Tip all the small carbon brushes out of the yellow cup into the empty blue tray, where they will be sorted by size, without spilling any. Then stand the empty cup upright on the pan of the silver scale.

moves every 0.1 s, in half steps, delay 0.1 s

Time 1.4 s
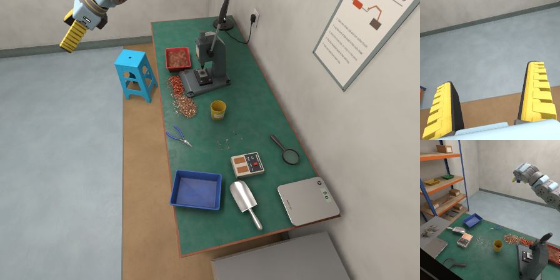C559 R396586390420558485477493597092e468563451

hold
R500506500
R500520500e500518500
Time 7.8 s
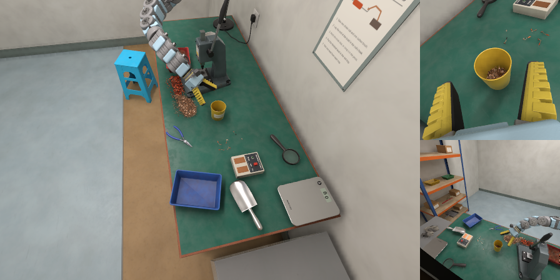C559 R506681422572558461452500412092e431638497

R526550479
R535556478
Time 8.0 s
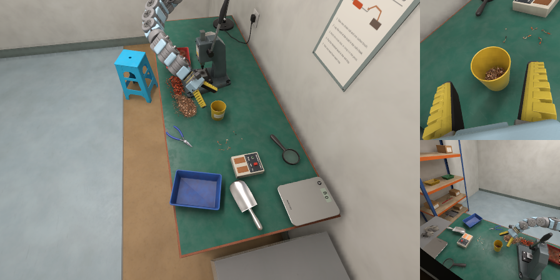C559 R508684420572557461452500412092e434642496

R537552479
R537538479
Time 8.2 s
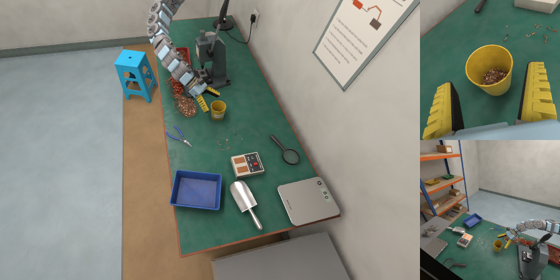C559 R512691418572557461452501412092e439647494

R534528480
R527518484
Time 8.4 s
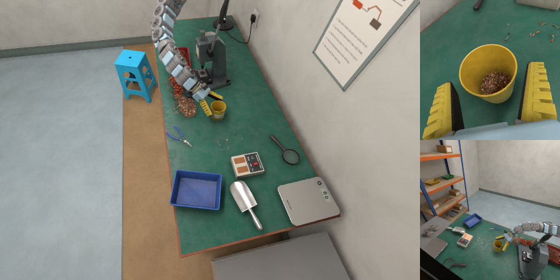C559 R516695416572557461452501412092e445649492

R520510492
R510506495
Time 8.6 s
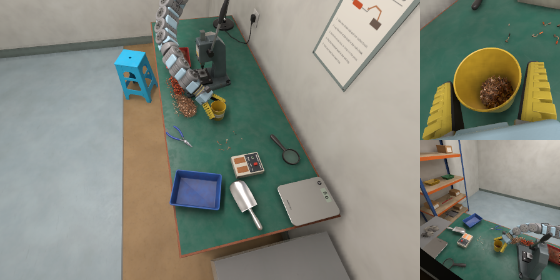C559 R519697414572557461452500412092e449650491

hold
hold
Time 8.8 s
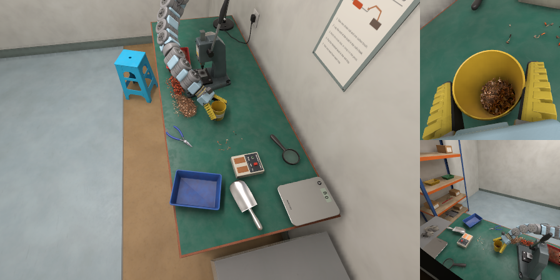C559 R521698413572557461452500412092e450651490

hold
R500500500500500500481
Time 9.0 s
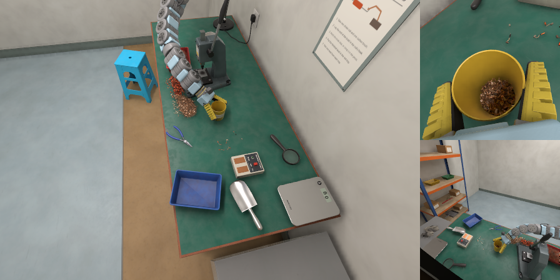C559 R521698413572557460452500412092e450651490

hold
hold
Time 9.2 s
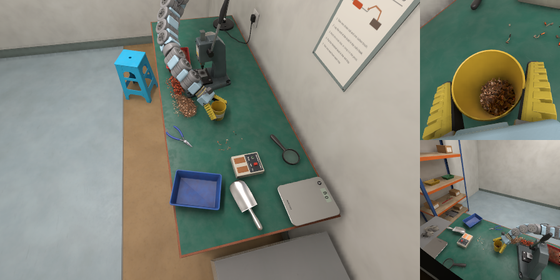C559 R521698413572557461452500412088e450651490

hold
R500500500500500500493
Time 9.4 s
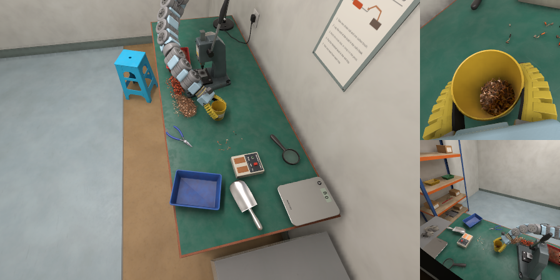C559 R521698413572557461452500412073e450651490

hold
R500496500
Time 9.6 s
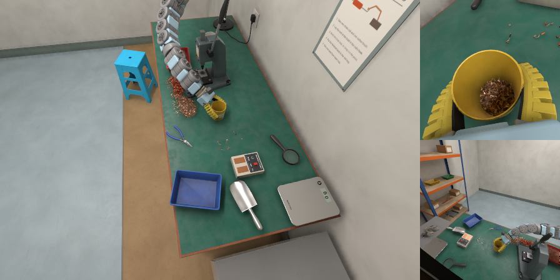C559 R521698413572557461452500412070e450651490

R500488500
R497470501
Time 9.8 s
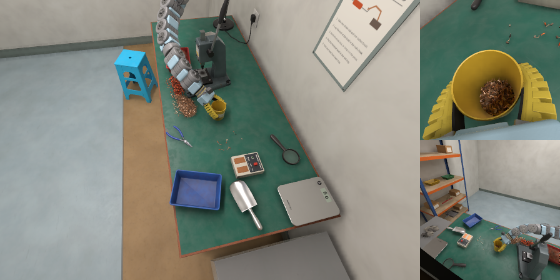C559 R521698413572557460452500412070e450650490

R491442508
R482426521
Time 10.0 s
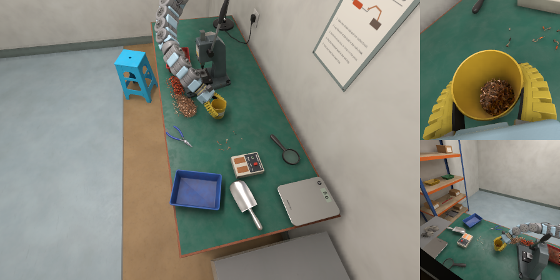C559 R520693414571558460451500413070e449649490

R469432542501496498500
R461450552501494498500
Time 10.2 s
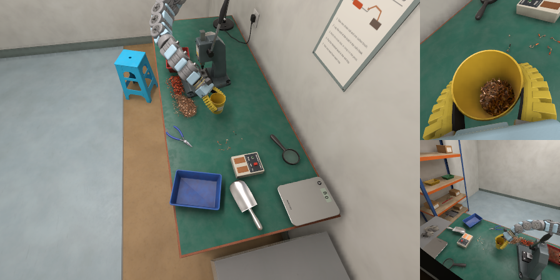C559 R518685417571558460451499413070e444643491

R466476544e456496531
R480492527e478516526
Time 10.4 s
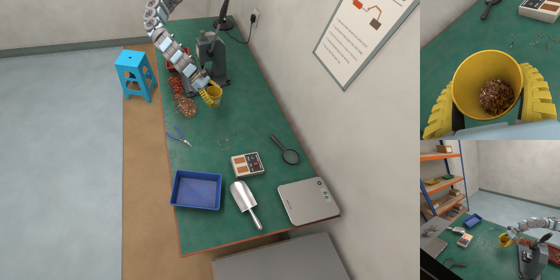C559 R513680423572558461453499412070e436639494

R492498510
hold
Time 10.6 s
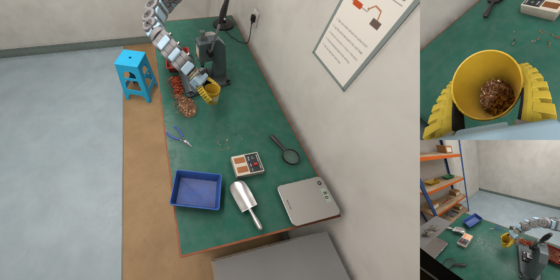C559 R512680425572558462453500412070e433640497

hold
hold
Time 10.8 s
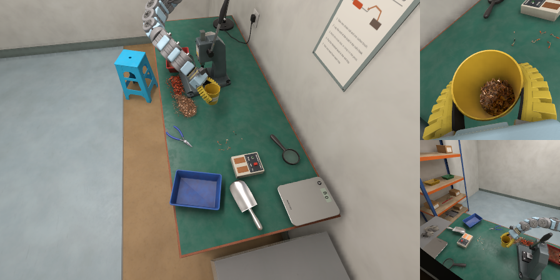C559 R512680425572558462454500411070e433641497

R499500502
hold
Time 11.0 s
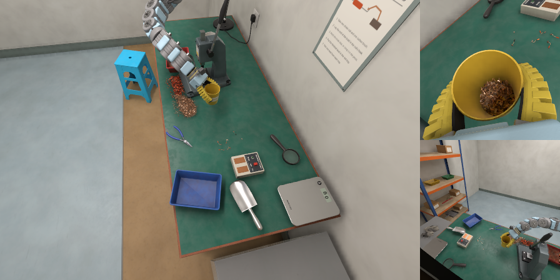C559 R512680425572557462453500411070e433641497

B502500500
B507500498
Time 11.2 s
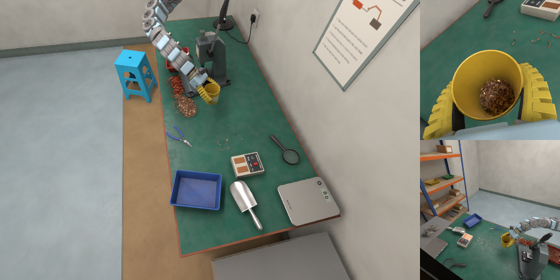C559 R512680425572558462453500411070e433641498

B515500496
B525500493
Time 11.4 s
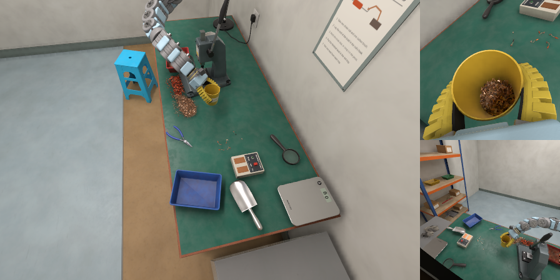C559 R511680423572557462453500412070e433641496

B534500491
B541501490
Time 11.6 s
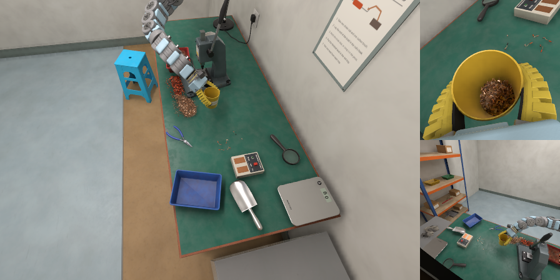C559 R511680416572557461452500412070e433641492

B547501488
B553501486
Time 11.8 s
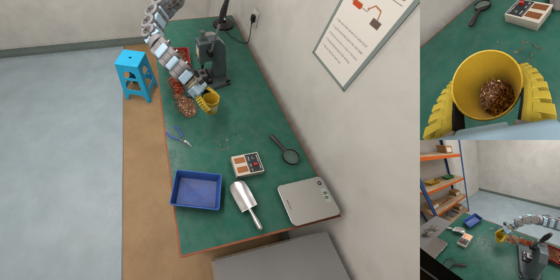C559 R510680406571557460451500413070e434641483

B559502485
B563503484
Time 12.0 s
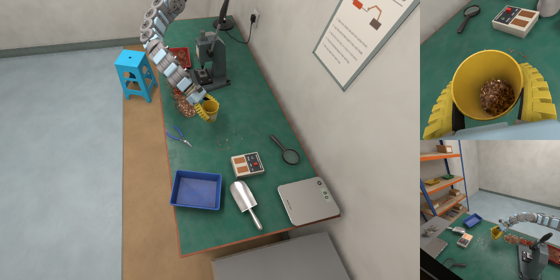C559 R509680393570557458449500414070e435641473

B566504483
B567505482
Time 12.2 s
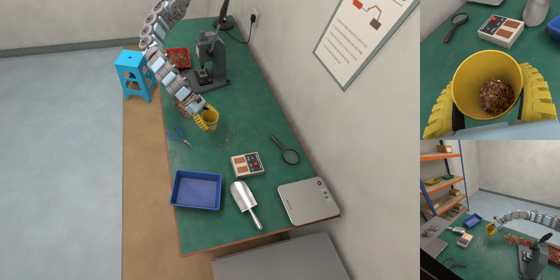C559 R508680377569557456446500416070e436641460

B568506482
B568507482
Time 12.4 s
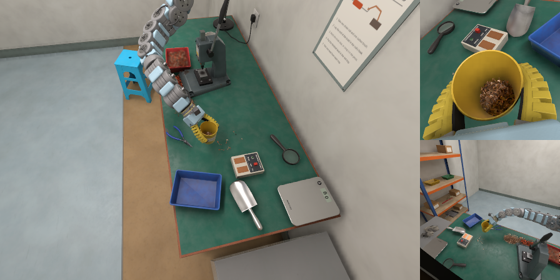C559 R507680361568557454444500417070e436641446

B566508483
B563508484
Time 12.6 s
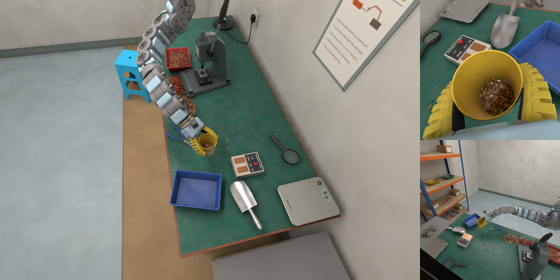C559 R506680345567557452442500419070e437641432

B559508484
B554509485
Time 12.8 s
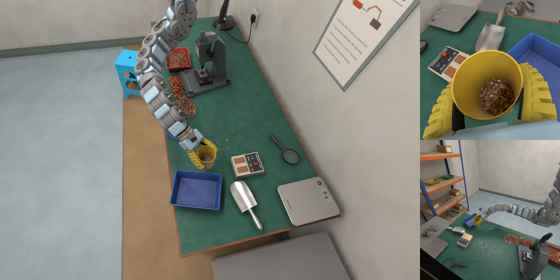C559 R504680331565557451440500420070e438641418

B548509487
B542507489
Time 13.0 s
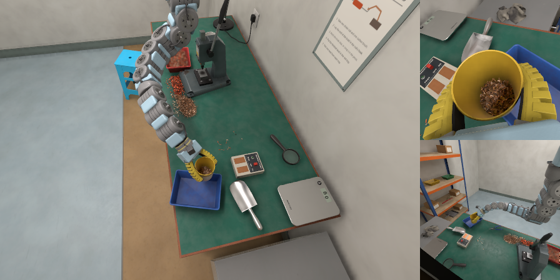C559 R504680318564557449438500421070e439641407

B535506491
B527506493
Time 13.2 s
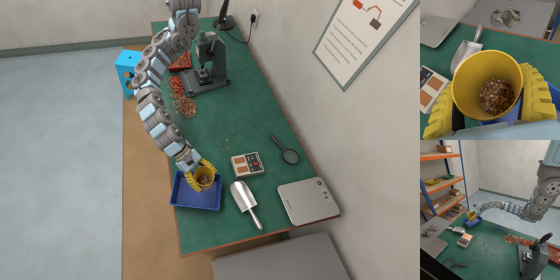C559 R502680309563557448437500422070e440641398

B518504495
B510502497
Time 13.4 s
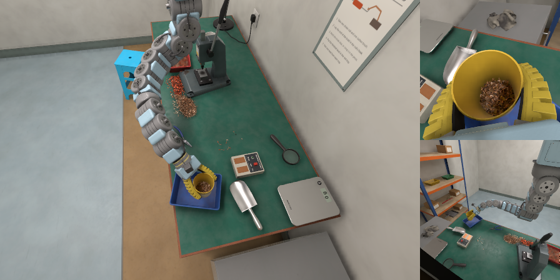C559 R502679303563557448436500423070e441641392

hold
hold
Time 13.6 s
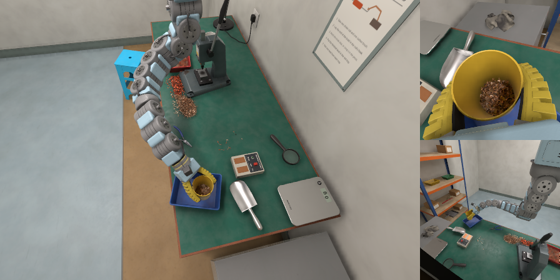C559 R502680302563557447436500423070e441641390

hold
hold
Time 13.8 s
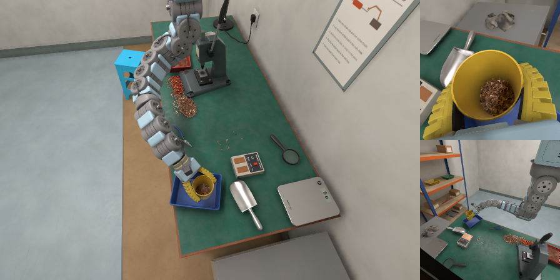C559 R502680302563557447436500423070e441641390

hold
R510500514500498500500
R519498525503498499500e501506515
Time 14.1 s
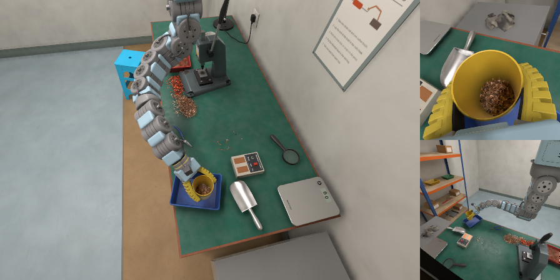C559 R502680302563557447436500423070e441641390

R519498525513506487500e502510513
R515496518524512474500
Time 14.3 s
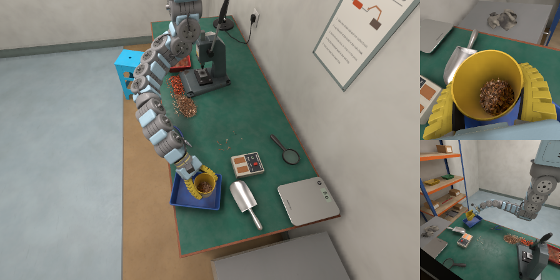C559 R504680305563558448436501423070e441641392

R509496511530516468500
R506496508535518465500
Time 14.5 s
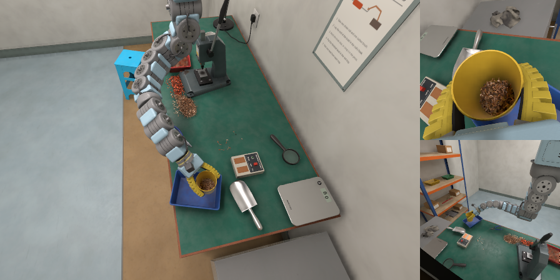C559 R506679307566556450433514427070e441642393

R504498506537518466500
R503500505536518468500
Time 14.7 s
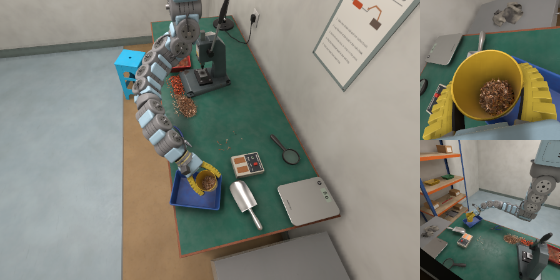C559 R506679308570554453431532435070e441644393

R501500504537518470500
R501500504539518471500
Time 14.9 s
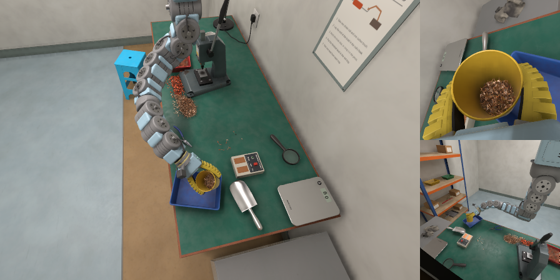C559 R507679309573551455432549445070e441645392

R503498503539516471500
R502500501539516471500
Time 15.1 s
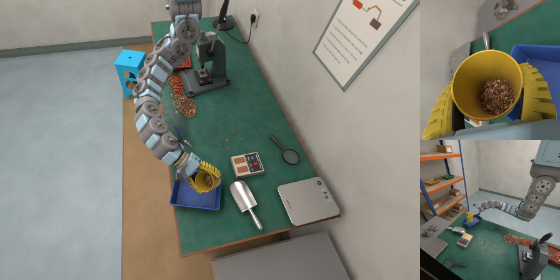C559 R507679309576549458435564459070e441646392

R501498498541516472500
R499498497542516474500
